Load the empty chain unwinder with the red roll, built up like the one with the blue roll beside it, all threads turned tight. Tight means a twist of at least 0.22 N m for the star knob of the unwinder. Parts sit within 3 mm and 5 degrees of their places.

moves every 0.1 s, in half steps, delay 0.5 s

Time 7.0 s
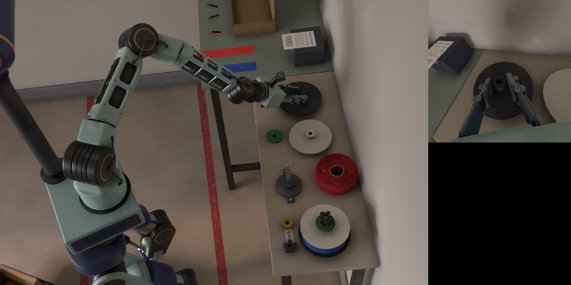C554 R523870559566563541553500415035e411766531

R484458405500510500500
R485462403500510500500
R485466401500512500500
R485470401500512500500
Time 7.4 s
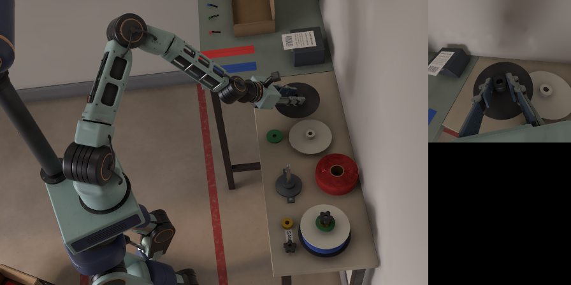C554 R520857543568563537548500412035e408752524

R486474399498512500500
R486480399500510500500
R486484399500510500500
R484488399500508500500
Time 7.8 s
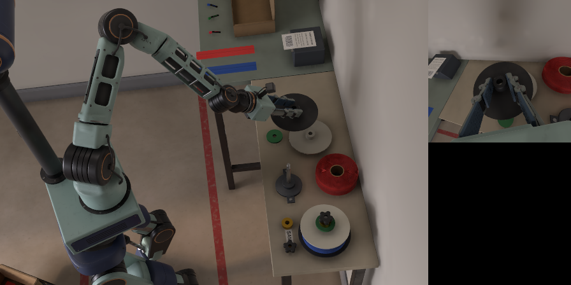C554 R516848522570563532541500409035e406742518

R484494405500508502500
R488504420500506502500
R490512439498504500500
R495514462
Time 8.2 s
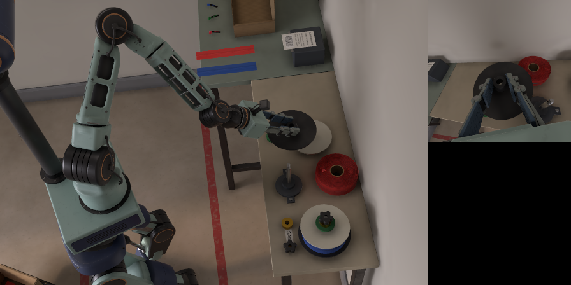C554 R513843500573563526534500406035e408736512

R497514483500502500500
R499510494
hold
hold
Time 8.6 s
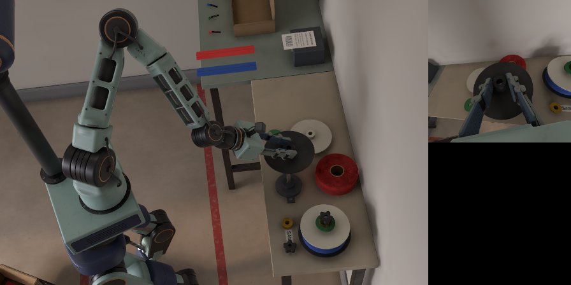C554 R510842481574564523529500404035e414735507

hold
R500502500
R502506500
R502508500
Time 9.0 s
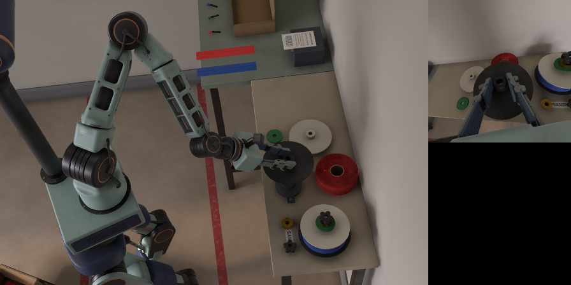C554 R509845477574564522528500404035e417737508

R502508500
R500510500
R500510500
R498510500
R498510500
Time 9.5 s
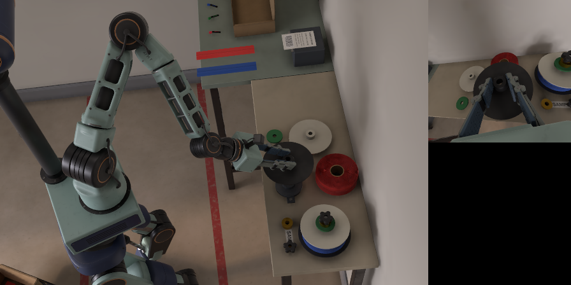C554 R509845477574564522528500404035e417738508

R500510500
R500510500
R500510500
R500510500
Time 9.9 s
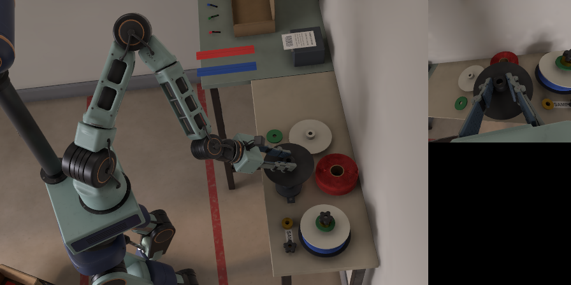C554 R509847478574564522528500404035e419740509

R500510500
R500510500
R500506500
R500502500
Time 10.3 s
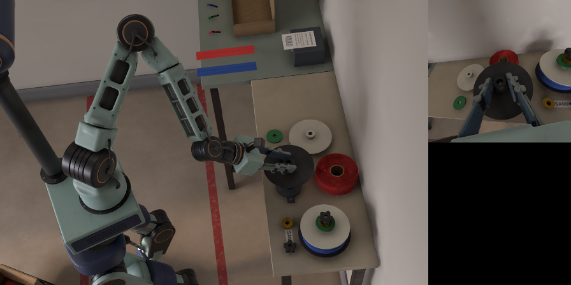C554 R509850478574564522528500404035e421743511

hold
hold
R500512500
R500526500
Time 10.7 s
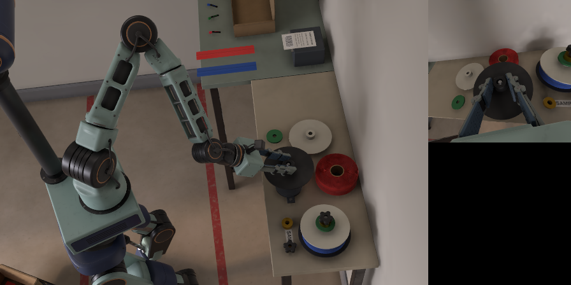C554 R509852478574564522528500404035e422745512

R500542500
R500552500
R500554500
R500550500
R500542500
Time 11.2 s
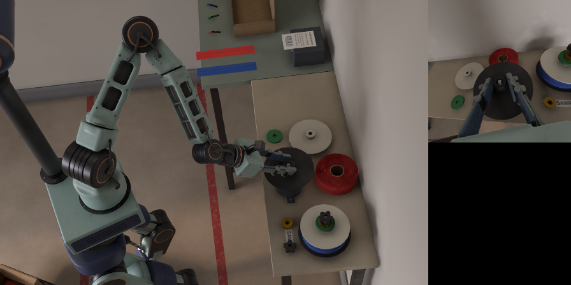C554 R509853478574564522528500404035e423745512

R500532500
R500522500
R500512500
R500504500
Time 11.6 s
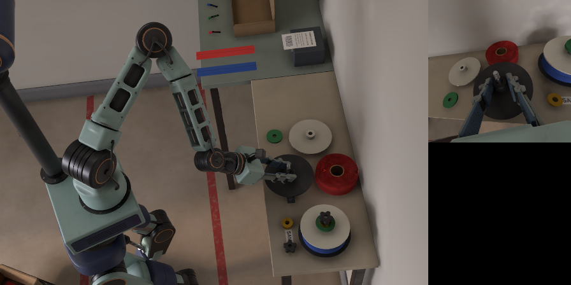C554 R509864478574563522528500404035e429756516

hold
hold
R500500500500500500518
hold
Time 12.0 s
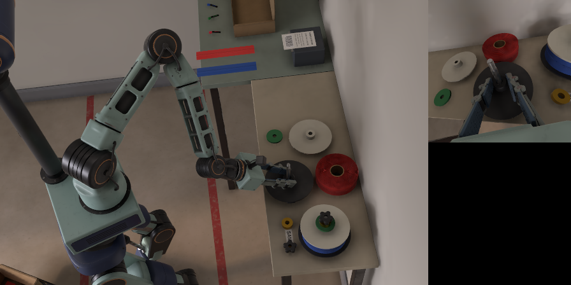C554 R509872478574563522528500404035e433764518

hold
hold
R498498500
R496488499
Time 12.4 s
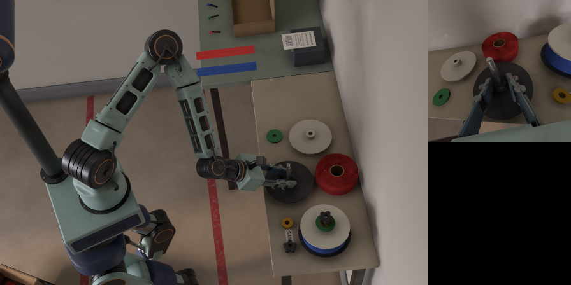C554 R509872478574564522528500404036e432764518

R492470498
R491442496500502500500
R490418498500506500500
R502406502500514500500
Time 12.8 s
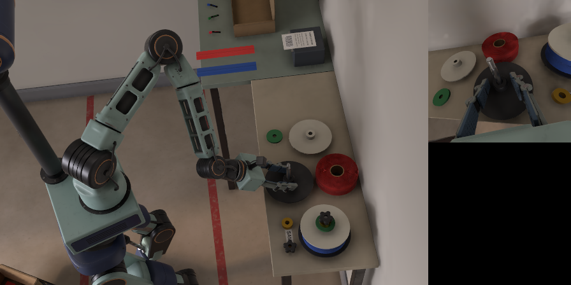C554 R509872478574564522528500404053e432764518

R519404508500522500540
R544422513500528502540
R566450515500530500540
R582484519500534500540
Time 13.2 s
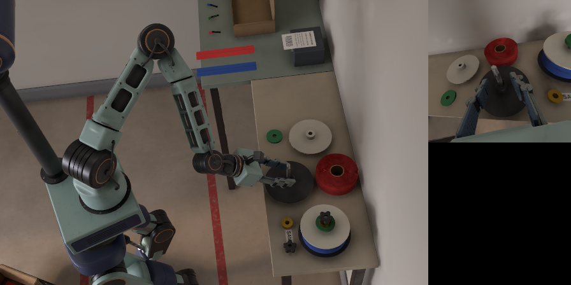C554 R507860477575564520526500403053e425752515

R588514520498536500540
R584540519498536500540
R576560517500536500539
R564578515500536500500
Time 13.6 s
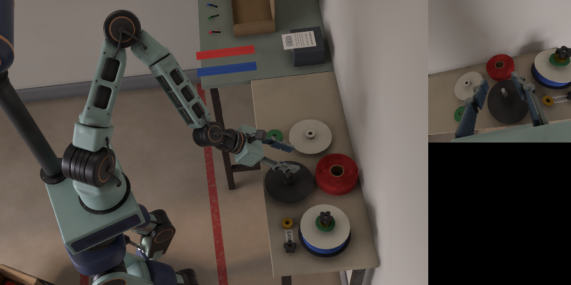C554 R516844479577564506508500400072e411737510

R553588513500532500500
R537586509500524500500
R526574503500518500500
R516552501500512500500
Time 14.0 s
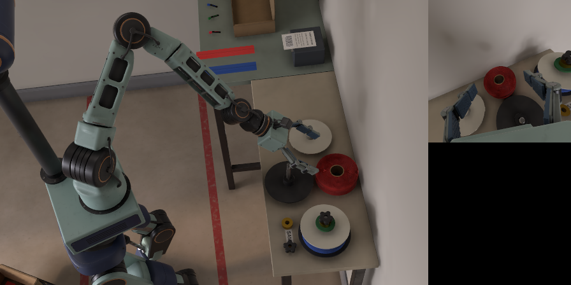C554 R534850483575565485480500402128e419749517

R509532498
R503516496
hold
hold
